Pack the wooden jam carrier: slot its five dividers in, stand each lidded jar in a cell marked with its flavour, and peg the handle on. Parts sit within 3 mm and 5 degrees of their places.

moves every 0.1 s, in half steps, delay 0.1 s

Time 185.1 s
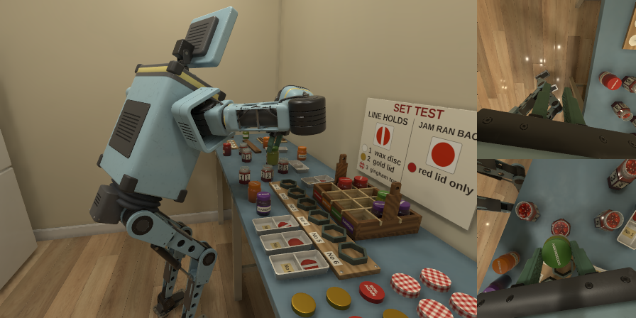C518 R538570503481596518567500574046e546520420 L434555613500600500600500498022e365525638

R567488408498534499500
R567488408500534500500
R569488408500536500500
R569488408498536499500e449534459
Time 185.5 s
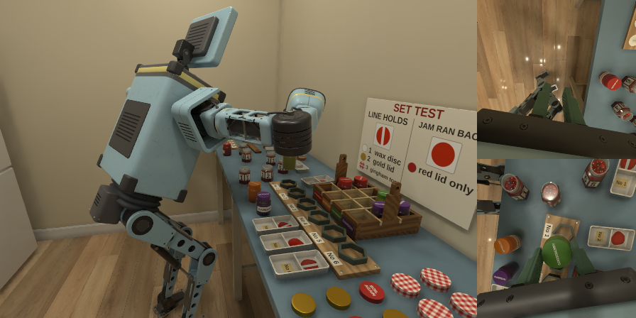C518 R552568483485596522584500555046e532528403 L434555613500600500600500498022e365525638

R569488408498534499500e460530470
R569488408498534499500
R567488408498534499500
R567486408498534499500
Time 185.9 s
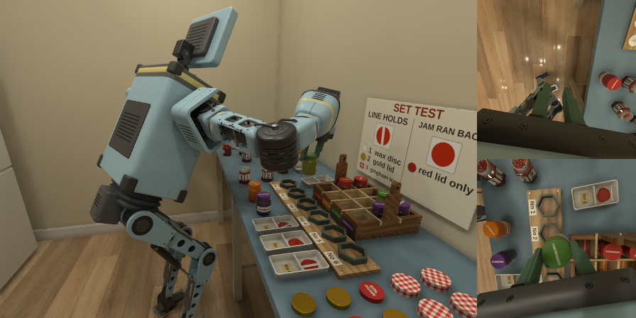C518 R566565463491596525595500531046e523535395 L434555613500600500600500498022e365525638

R568486406499534497500
R570486407499536497500
R569490408498536499500
R560500420500530500500e500498500
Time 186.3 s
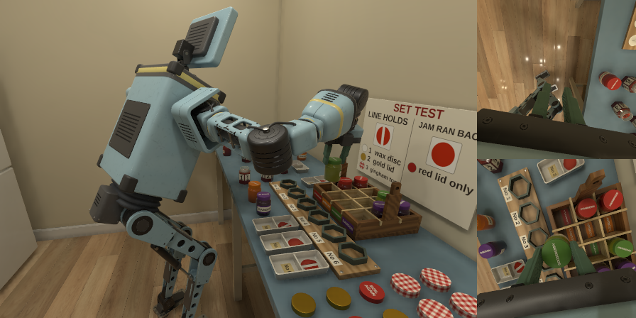C518 R580563443498596526600500505046e518536392 L434555613500600500600500498022e365525638

R551514434498524499500e500502500
R530530460498514499500e496504499
R515538484498506499500e494506498
R505526498
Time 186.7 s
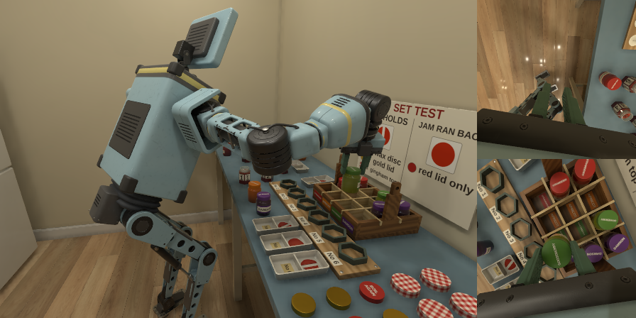C518 R588567431502597526600501490046e517536392 L434555613500600500600500498022e365526638

hold
hold
hold
R503520499
R503542499
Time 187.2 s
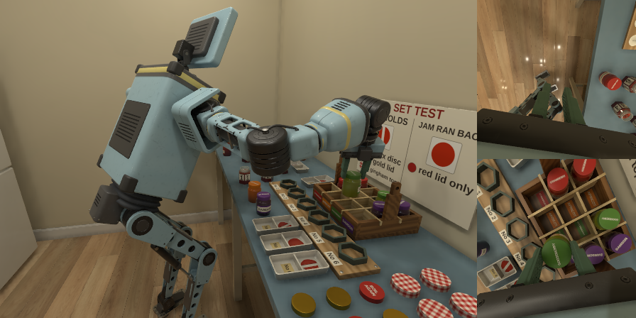C518 R588570431502597525599500490046e517536392 L434555613500600500600500498022e365525638

R501558498
R500562500503500499500
R500554500e493510497
R500542500e496508499
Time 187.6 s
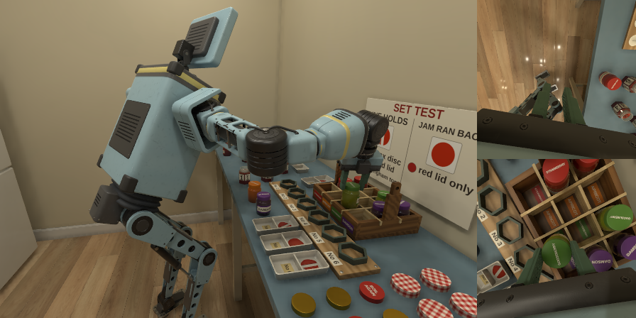C518 R589580430502597526599500490046e515537391 L434555613500600500600500498022e365525638

R500532500e500502500
R498528499e500502500
R500514500e498502499
Re498500499
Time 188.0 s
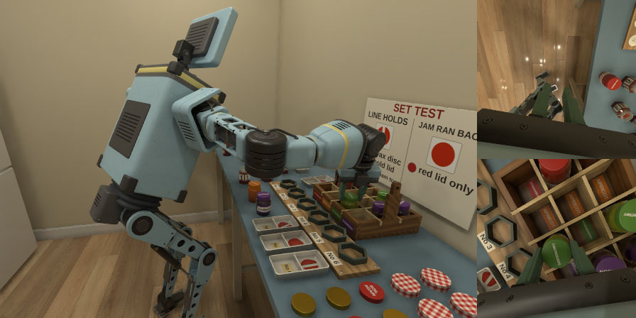C518 R589590431503596526599500490046e515538391 L434555613500600500600500498022e365525638

hold
hold
R500502500498500499510
R500502500498500499509
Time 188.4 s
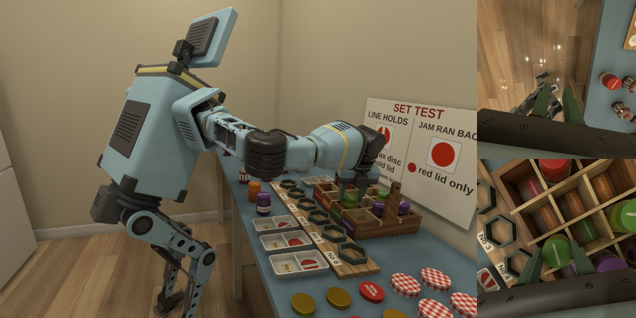C518 R589590430503596526599500490046e515538391 L434555613500600500600500498022e365525638

hold
hold
hold
hold
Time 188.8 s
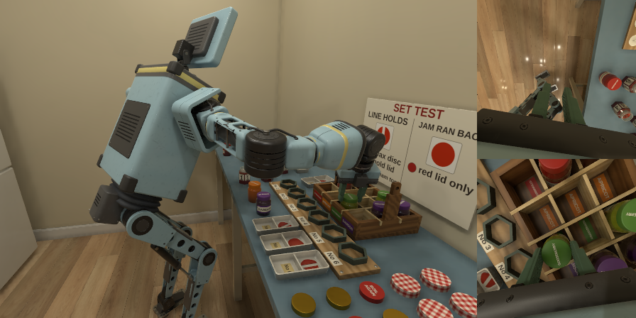C518 R589590431503597526599500490046e515538391 L434555613500600500600500498022e365525638

hold
hold
R500476500 L524510498496504500540
R499450504 L553520496491510501540
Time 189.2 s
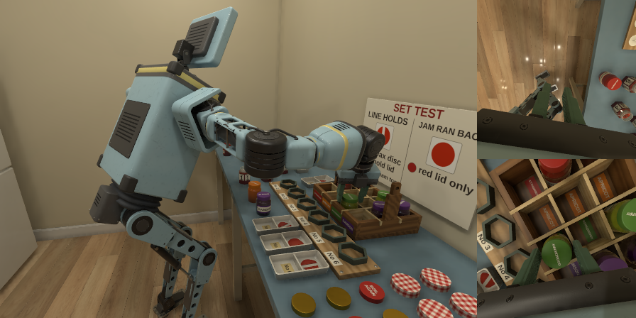C518 R589590430503597526599500490055e515538391 L435556613500600500600500498023e365525638

R494430517499494502500e511500506 L581530496489516500538
R487420536499488502500 L598538494485518501500
R477432562498480499500 L607540495485518501500
R464454583498472499500 L607540495485520501500
